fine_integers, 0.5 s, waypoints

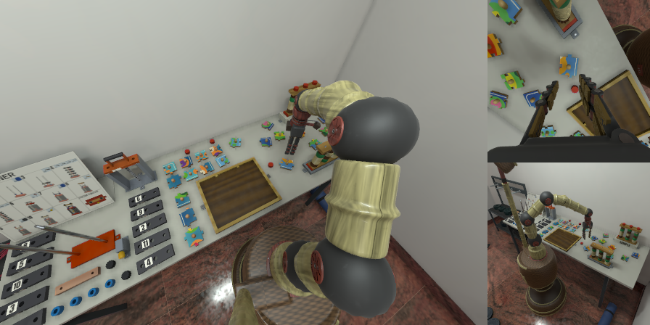R 542 -147 164, -1 -1 -100, -95 30 0, 46. Base. Head -9 56. Camera 46 179 827, 55 -9 -83, -16 -99 0
54194,-14653,16386,18456,-25258,70,4638,0,0,0,-1593,9767

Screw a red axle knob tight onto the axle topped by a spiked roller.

54846,-6313,9263,15202,-27377,41,4639,4,-2,0,-1595,9767
